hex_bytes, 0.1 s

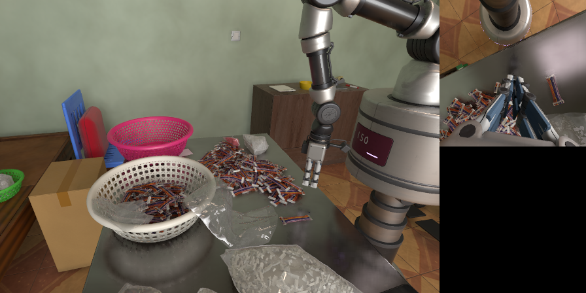R 325 483 734, 0 100 2, -44 1 -90, 7. Camera 1311, 0 43 90, 100 -1 0

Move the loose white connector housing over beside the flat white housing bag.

86A92181A80D7F36A9FF2
